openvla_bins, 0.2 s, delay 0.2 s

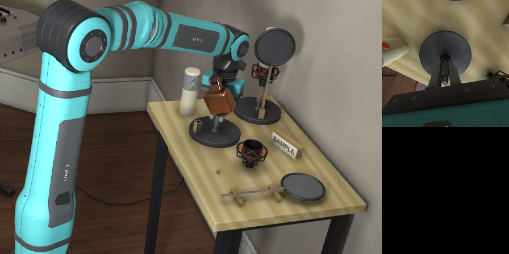R 75 -33 1797, -13 85 51, 92 30 -27, 17. Camera 944, 12 -85 -51

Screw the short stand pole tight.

128 128 128 128 128 128 0
